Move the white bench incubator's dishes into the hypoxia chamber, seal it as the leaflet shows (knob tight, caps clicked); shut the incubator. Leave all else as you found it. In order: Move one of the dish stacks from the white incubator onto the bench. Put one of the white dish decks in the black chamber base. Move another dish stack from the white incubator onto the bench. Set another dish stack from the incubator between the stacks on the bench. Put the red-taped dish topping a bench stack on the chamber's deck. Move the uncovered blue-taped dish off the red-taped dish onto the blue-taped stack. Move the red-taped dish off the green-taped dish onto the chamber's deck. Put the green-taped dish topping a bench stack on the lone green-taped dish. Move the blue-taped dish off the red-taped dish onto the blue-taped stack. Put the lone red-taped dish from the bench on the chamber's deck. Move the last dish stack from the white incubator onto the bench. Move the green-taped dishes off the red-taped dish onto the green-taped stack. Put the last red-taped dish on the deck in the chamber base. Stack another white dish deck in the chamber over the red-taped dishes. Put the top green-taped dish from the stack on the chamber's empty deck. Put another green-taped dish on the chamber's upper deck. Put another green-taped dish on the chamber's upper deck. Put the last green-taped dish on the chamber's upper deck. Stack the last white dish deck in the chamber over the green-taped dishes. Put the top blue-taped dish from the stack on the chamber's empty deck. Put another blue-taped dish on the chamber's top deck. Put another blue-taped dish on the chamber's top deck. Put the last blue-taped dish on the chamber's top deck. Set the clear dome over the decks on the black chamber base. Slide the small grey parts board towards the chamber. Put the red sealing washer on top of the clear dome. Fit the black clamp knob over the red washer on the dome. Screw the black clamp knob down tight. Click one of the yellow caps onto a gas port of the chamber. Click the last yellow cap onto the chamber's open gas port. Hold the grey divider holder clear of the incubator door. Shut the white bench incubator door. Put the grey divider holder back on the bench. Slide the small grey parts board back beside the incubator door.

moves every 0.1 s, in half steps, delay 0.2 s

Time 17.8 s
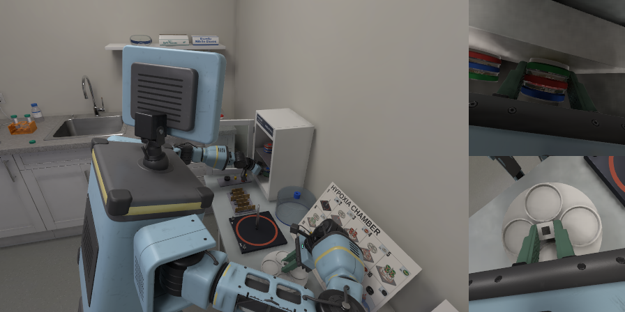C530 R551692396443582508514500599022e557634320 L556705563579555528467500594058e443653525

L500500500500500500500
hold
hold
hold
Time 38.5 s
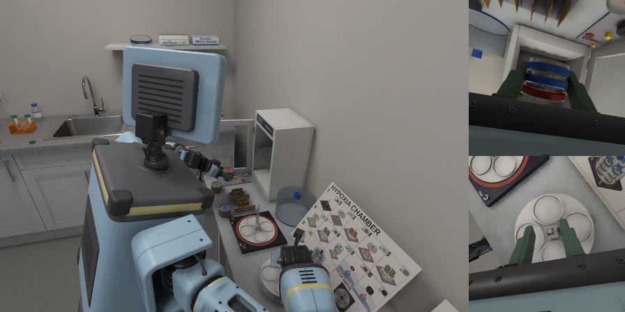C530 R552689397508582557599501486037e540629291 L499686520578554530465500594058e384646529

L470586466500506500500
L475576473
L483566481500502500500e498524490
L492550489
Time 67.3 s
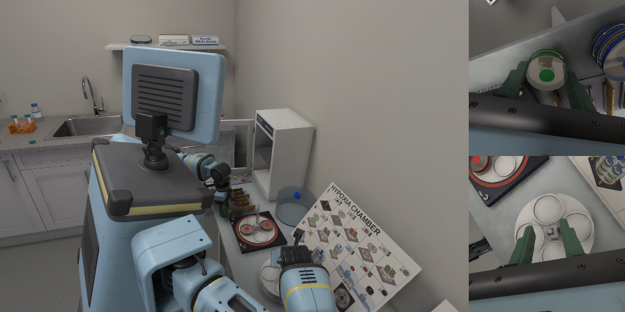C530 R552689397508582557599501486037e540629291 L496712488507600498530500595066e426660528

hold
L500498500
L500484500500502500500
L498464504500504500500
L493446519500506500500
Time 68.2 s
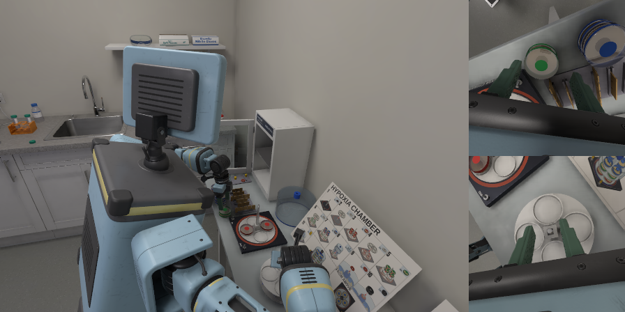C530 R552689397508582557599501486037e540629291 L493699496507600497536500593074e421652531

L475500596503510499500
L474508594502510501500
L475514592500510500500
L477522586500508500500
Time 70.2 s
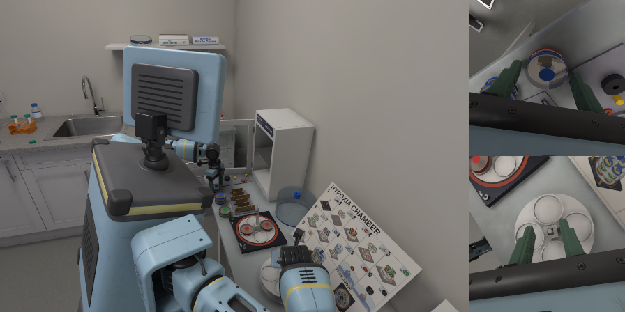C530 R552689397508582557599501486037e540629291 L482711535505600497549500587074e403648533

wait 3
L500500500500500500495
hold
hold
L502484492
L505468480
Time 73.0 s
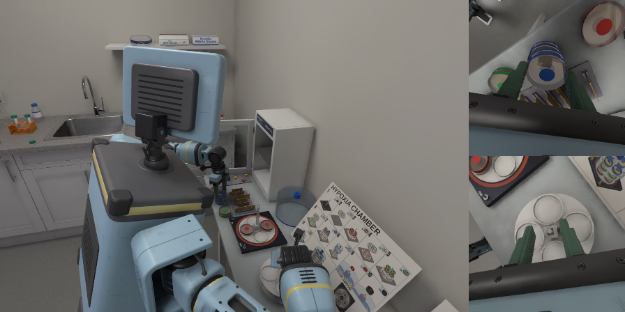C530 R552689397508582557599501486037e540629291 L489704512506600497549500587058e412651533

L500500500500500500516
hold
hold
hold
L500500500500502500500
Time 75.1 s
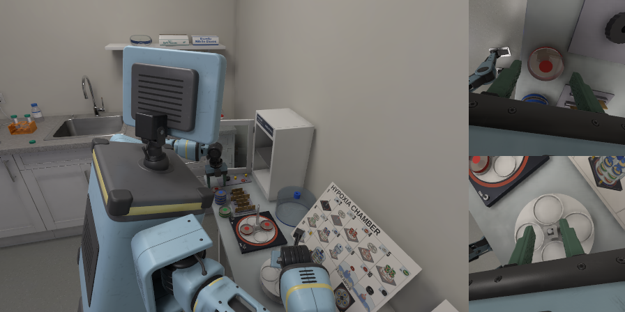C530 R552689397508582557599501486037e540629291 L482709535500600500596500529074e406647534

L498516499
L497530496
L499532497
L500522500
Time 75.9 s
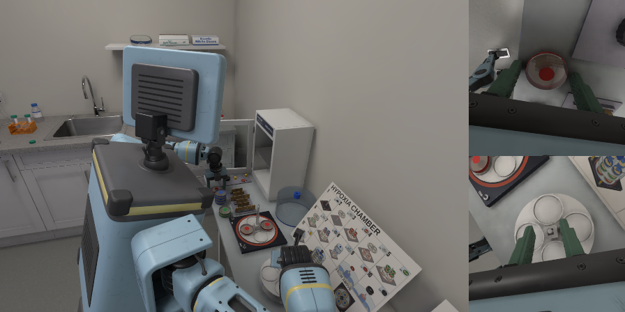C530 R552689397508582557599501486037e540629291 L482715534500600500596500529074e406649533

hold
hold
hold
hold
L498500499500500500495
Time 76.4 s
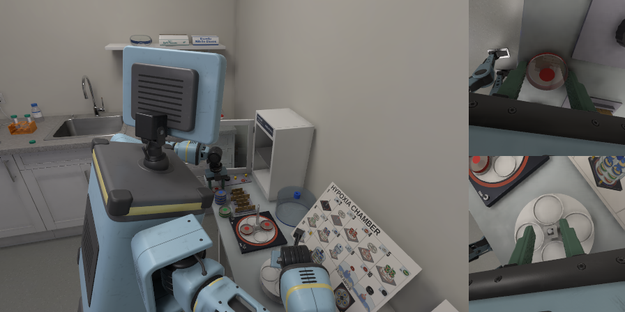C530 R552689397508582557599501486037e540629291 L482715535500600500596500529058e406649533

hold
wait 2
L500482500
L500460500
L501434498
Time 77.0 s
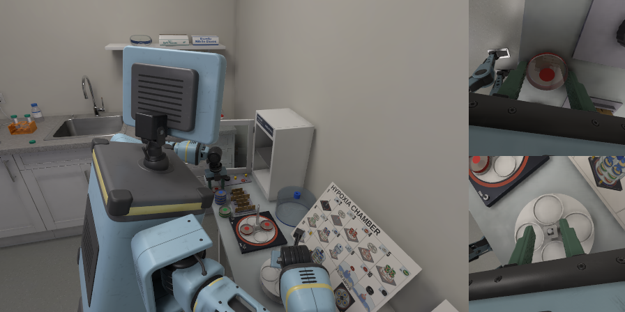C530 R552689397508582557599501486037e540629291 L481714534500600500596500529058e406649533

L502418492e501468507
L511420468
L522432440
L531460415
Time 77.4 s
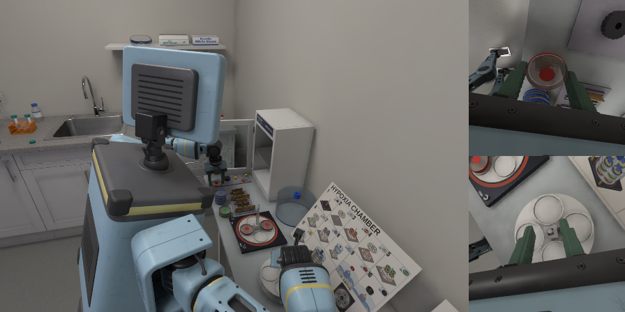C530 R552689397508582557599500486037e540628291 L482700533501600500596499529058e406643534

L538480405
L539496399
L539500399
L539500399
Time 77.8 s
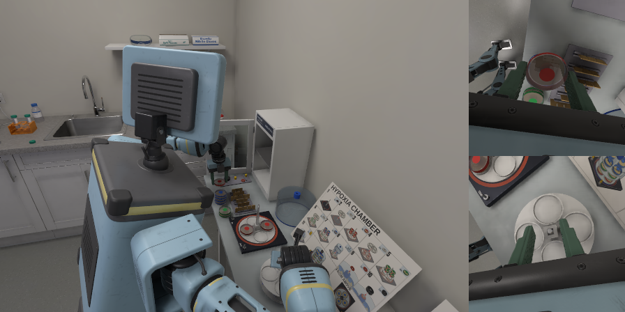C530 R552689397508582557599501486037e540628291 L489692515500600500596500529058e417646534

L539500399499502502500e580516480
L539500399e584514476
L537500398e584512471
L537500398e585496469
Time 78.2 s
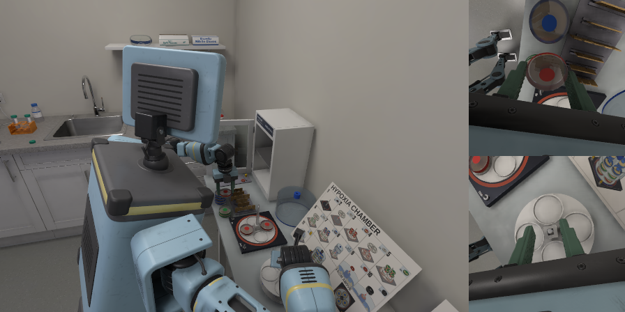C530 R552689397508582557599500486037e540629291 L499692490500600500596500529058e435650529

L539498399e586492463
L540498400e584496453
L540500400e583486451
L540500400e583482446
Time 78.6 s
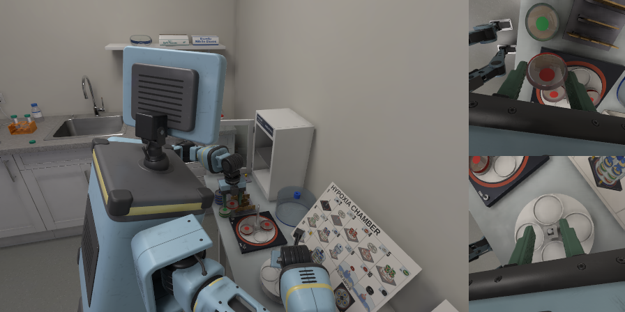C530 R552689397508582557599501486037e540629291 L508692468500600500596500529058e454650521

L545500404
L558498414
L573500430498500499500
L585502469
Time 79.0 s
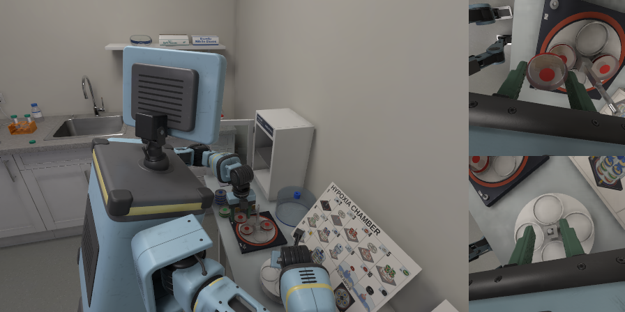C530 R552689397508582557599501486037e540629291 L517692450500600500596500529058e471647507

L585508507
L561534524
L533558524
L513558515
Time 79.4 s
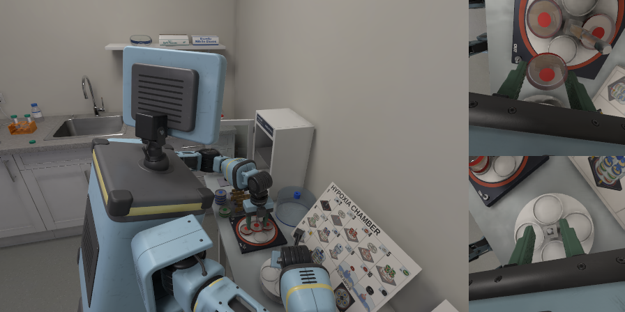C530 R552689397508582557599500486037e540629291 L535695446500600500596500529058e479647498

L504540506
L501520503
hold
L499502502
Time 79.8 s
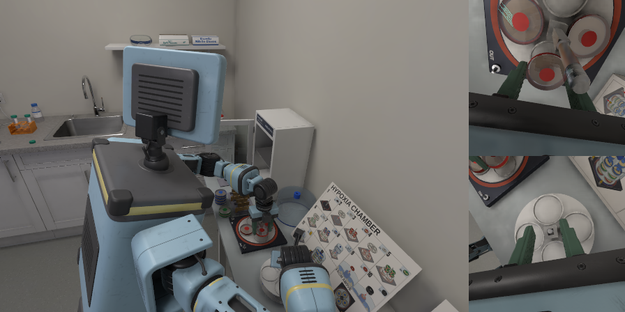C530 R552689397508582557599501486037e540629291 L536704448500600500596500529058e477651497

hold
hold
hold
L498512504
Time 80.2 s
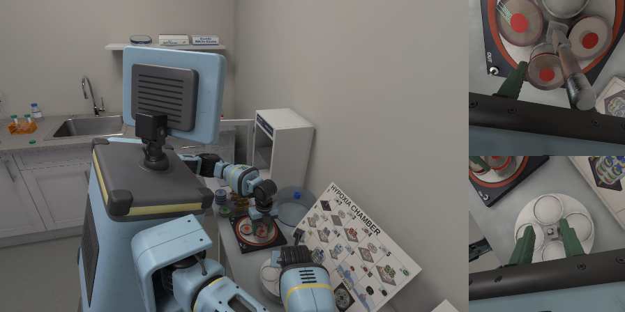C530 R552689397508582557599501486037e540629291 L536705448500600500596500529058e477651497

L498524508
L498526508
L501520503
hold
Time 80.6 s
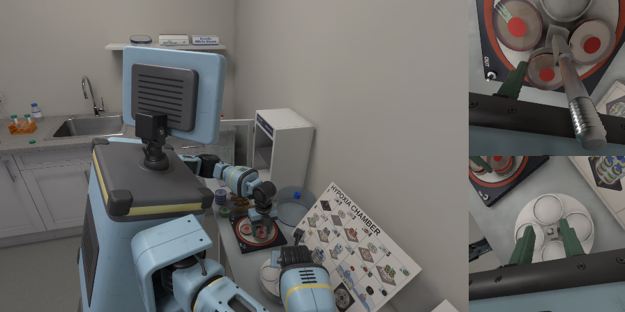C530 R552689397508582557599501486037e540629291 L536709449500600500596500528058e476653498

hold
hold
hold
L500500500500500500514
hold
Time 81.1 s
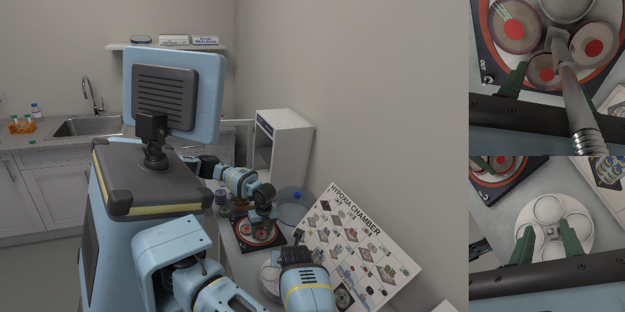C530 R552689397508582557599501486037e540629291 L536710449500600500596500528058e476654497

hold
hold
L498498499500498500500
L498478499496494500500e498486510
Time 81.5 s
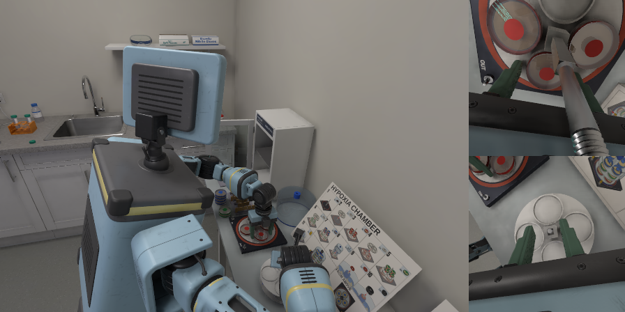C530 R552689397508582557599501486037e540629291 L536710449500600500596500529072e476654497

L499452502490488498500
L499422502485482495500
L497404501481478493500
L500390500478474490500
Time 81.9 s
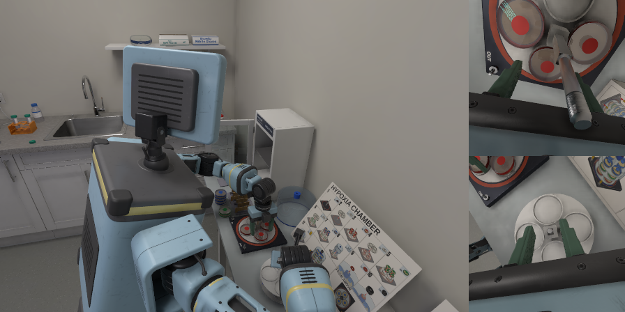C530 R552689397508582557599501486037e540629291 L536700449503600494593500537072e475650501

L498390504478472490504
L494392517477470487500
L490402535476468484500
L486424562475468482500e435492562
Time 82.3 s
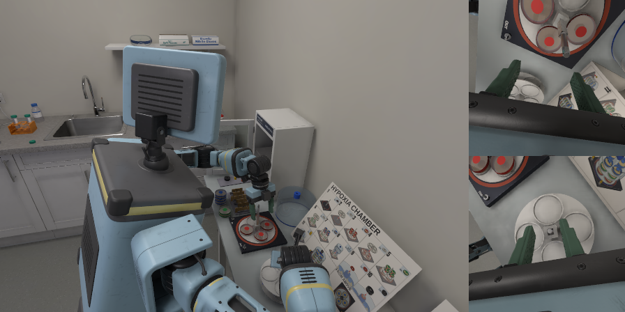C530 R552689397508582557599501486037e540629291 L535674452517596478581499558076e471645508

L482450586475468482500e415504568
L478474603478470481500e401516566
L477494606482472483500
L478500607484472482500
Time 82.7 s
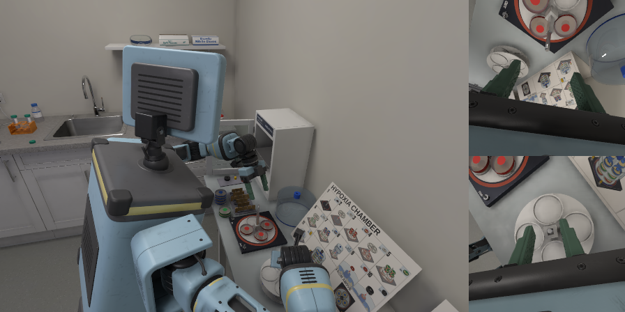C530 R552689397508582557599501486037e540629291 L531665470536588469566500576076e454645522

L480500608486474482504
L486500610487474481500
L494500612488472479500
L502500614488472479500
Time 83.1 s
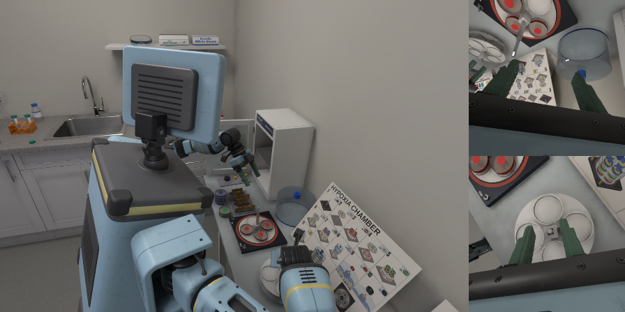C530 R552689397508582557599501486037e540629291 L527665491552580469551500586080e431650530

L509500613491472478500
L518500612491472476500e451504506
L521500611491472476500
L521500610493472477500
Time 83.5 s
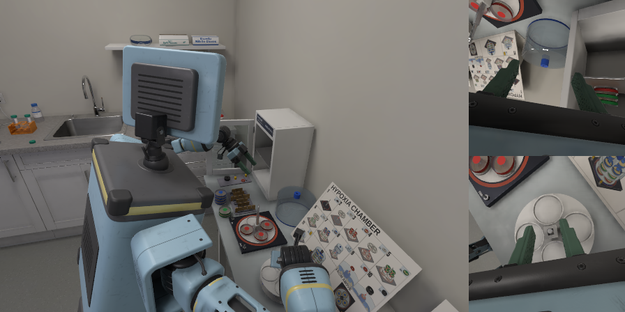C530 R552689397508582557599501486037e540629291 L529665518572566477530500595080e418652532

L524498609495472478500
L537500595496476480500
L551500575497480483500
L565502540499488488500
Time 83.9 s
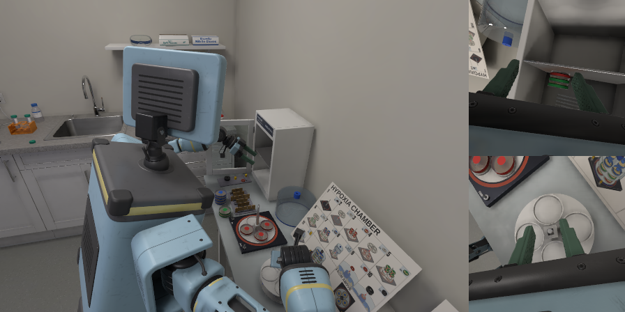C530 R552689397508582557599500486037e540629291 L535665540584553490512500599080e416654531

L573500510
L577500492
L573500490
L560502490
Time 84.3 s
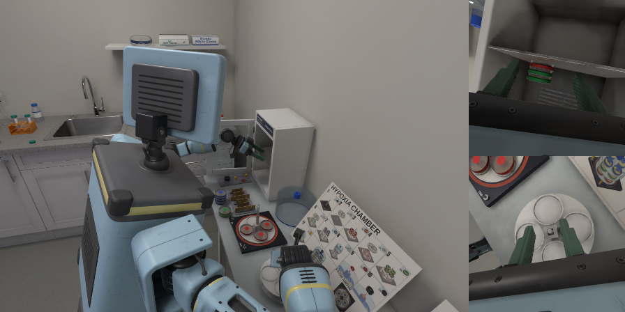C530 R552689397508582557599500486037e540629291 L549665543586550492509500600080e429656529

L545500494
L525500498500498500500
L512500499
hold
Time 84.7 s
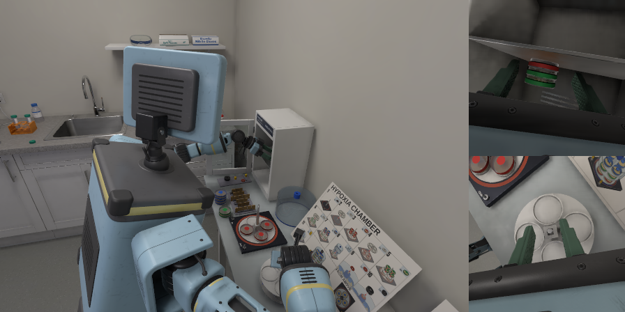C530 R552689397508582557599501486037e540629291 L559666542586550493508500600080e440656526

hold
hold
L512504497
L526506492
L536506490
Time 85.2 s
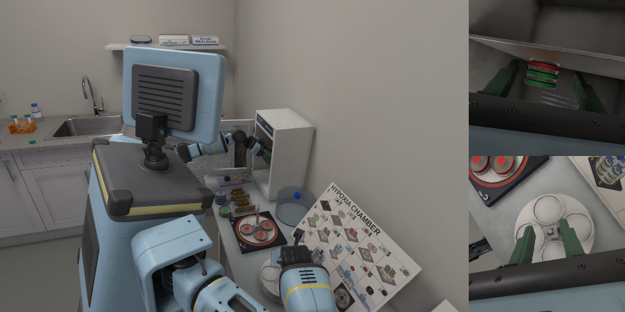C530 R552689397508582557599501486037e540629291 L559666542586550493508500600080e441656525

L539506492
L539504496
L537502497
L526502497
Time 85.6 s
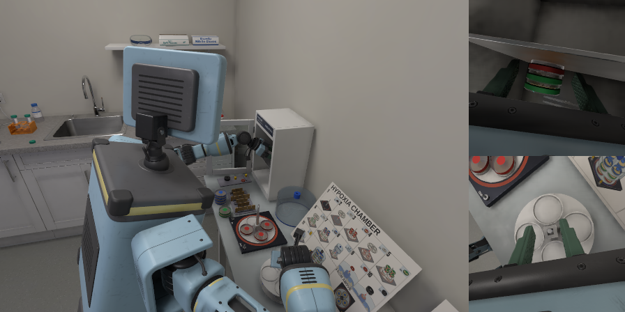C530 R552689397508582557599501486037e540629291 L567667540586550493508500600080e449655522

L516500499
hold
hold
hold
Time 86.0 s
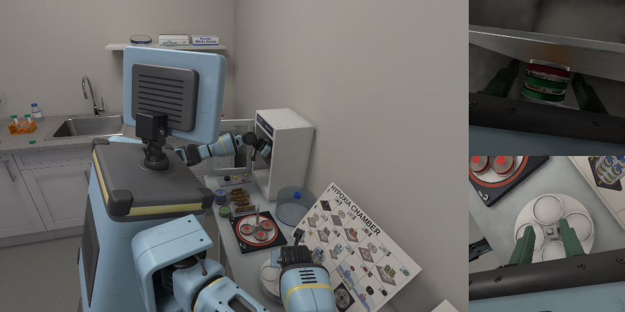C530 R552689397508582557599501486037e540629291 L572667540586550493508500600080e453653520

L500500500500500500474
hold
hold
hold
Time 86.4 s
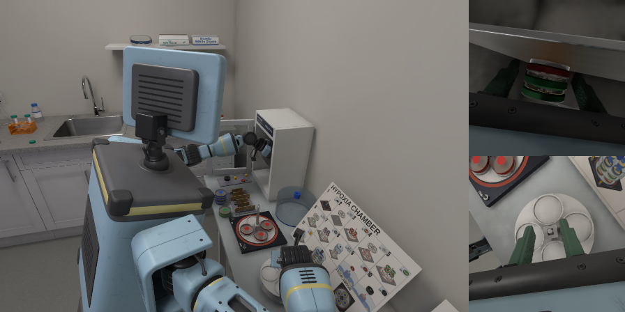C530 R552689397508582557599501486037e540629291 L572667540586550493508500600064e453653520

hold
hold
L500500500500500500495
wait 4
L493494501
L482488500
L463490503e461500522
L447496504
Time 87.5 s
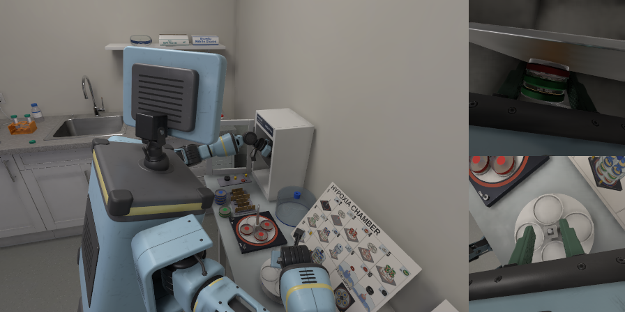C530 R552689397508582557599501486037e540629291 L570666540586550493508500600058e451654521

L432500508
L426500507
L421500507
L418500506
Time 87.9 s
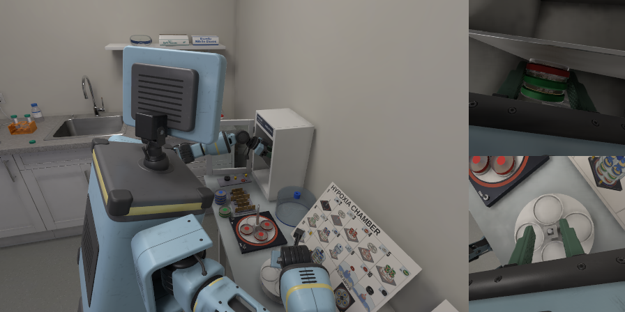C530 R552689397508582557599501486037e540629291 L557666541586550493508500600058e437656527

L415502507
L417502507
L417508507500498500500
L416516505500494500500
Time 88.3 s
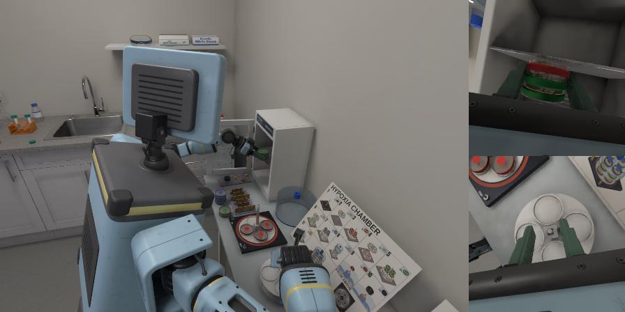C530 R552689397508582557599501486037e540629291 L541666542586550493508500600058e419656530

L419536499500490500500e402484502
L421554494500484500500
L425566491497480501500
L426566487498478499500
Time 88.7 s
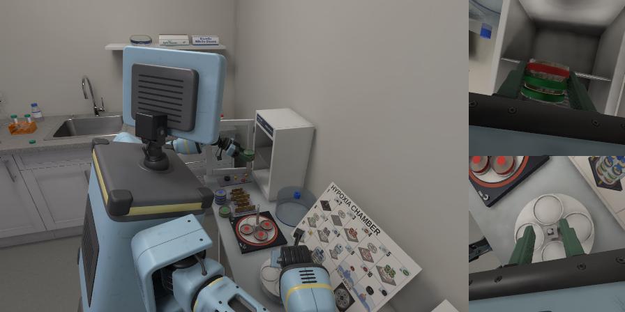C530 R552689397508582557599501486037e540629291 L521673542587550501500500600058e398653531

L426568487500478500500
L428568488499478502500
L432564490499478502500
L436560490500480500500
